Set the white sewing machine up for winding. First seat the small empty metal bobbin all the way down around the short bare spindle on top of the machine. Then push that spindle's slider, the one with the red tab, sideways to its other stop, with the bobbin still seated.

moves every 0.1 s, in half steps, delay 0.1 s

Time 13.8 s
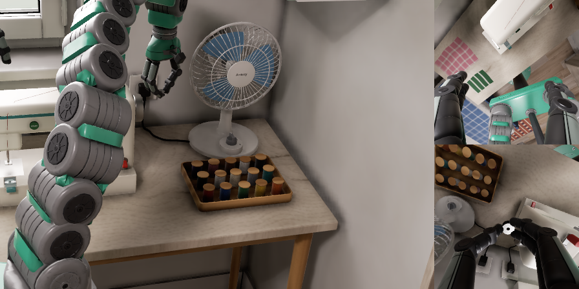C531 R481706657501600501419501441010t500486645i512513646m488513646e459627598 L388668607500600500589500455126t500575645i512426647m488426647e357593552

R405450479498534501500
R406464481498532501500
R412480484497530502500
R434494490498526501500
R455502494498522501500
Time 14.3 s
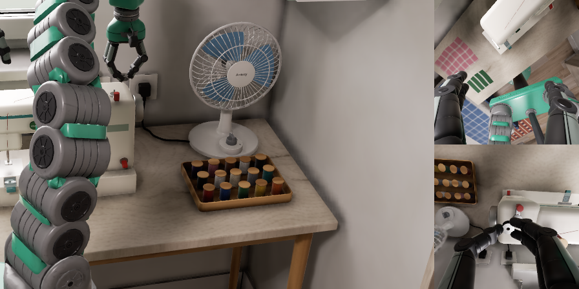C531 R459698653500600500406501465010t500486645i512513646m488513646e442621592 L388668607500600500589500455126t500575645i512426647m488426647e357593552

R477510497498514501500
R490512499
R496510500
R498508501
R500506500
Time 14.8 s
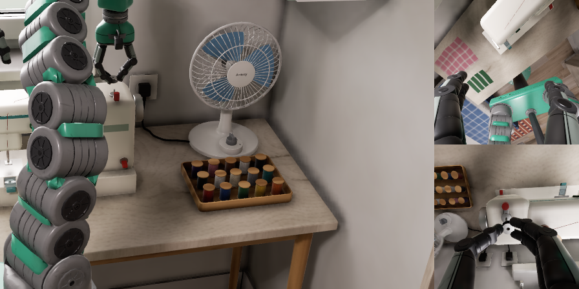C531 R456701652500600500404500471010t500486645i512513646m488513646e439622592 L388668607500600500589500455126t500575645i512426647m488426647e357593552

hold
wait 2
R502502499
R503506498
R505510497
R505510497e495512499
